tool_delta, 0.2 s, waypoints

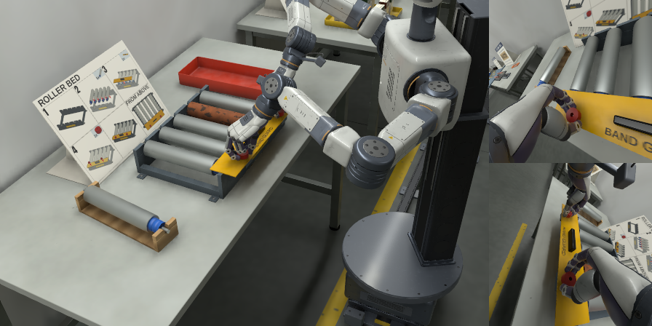R 60 922 1472, 1 100 0, -77 1 -63, 24, tips 17 27 124, 24 65 125, 6 67 126, -10 41 57, -22 40 52. L -52 922 1260, 0 100 1, 96 0 27, 24, tips 20 -27 124, 24 -67 126, 5 -65 125, -9 -40 57, -21 -40 52. Base. Camera 1032, -3 60 80, 100 5 0

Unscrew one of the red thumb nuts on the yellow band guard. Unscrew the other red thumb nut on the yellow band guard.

R497501499499500458498t502500500i500501500m500501500r500500502l500499501 L500500500500499459499t498500500i501500500m501498500r500501502l500500501 B500500500
